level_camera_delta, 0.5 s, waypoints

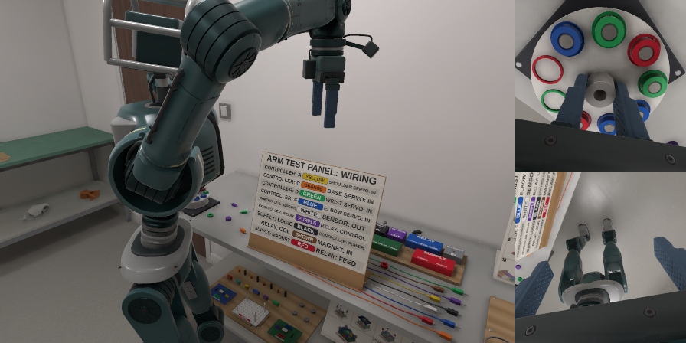R 139 145 683, 0 100 0, 4 0 -100, 110. L -295 630 1334, 1 100 0, 100 -1 -5, 29. Base. Camera 701, 0 37 93, 100 0 0

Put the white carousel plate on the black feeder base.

R500500500 L500506499500500500472 B500500500
